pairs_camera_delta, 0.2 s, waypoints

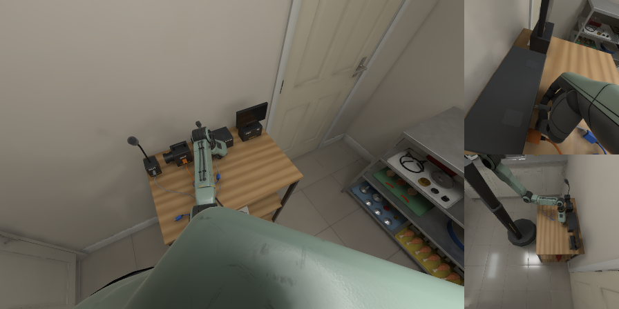R -108 -4 1009, -39 40 83, 90 -1 43, 0, tips 20 44 127, 24 69 130, 8 54 76, -14 51 68. Base. Head -71 53. Camera 1694, 0 -60 -80

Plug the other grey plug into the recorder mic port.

position x=-8 y=-12 z=+9 rotation rx=+0.0 ry=-0.1 rz=-0.2 grip=+1 thumb thumb_x=+5 thumb_y=+15 thumb_z=-7 index index_x=+3 index_y=-15 index_z=-8 middle middle_x=+0 middle_y=+0 middle_z=+0 ring ring_x=+0 ring_y=-1 ring_z=+0 | base forward=+0 left=+0 turn_left=+0.0
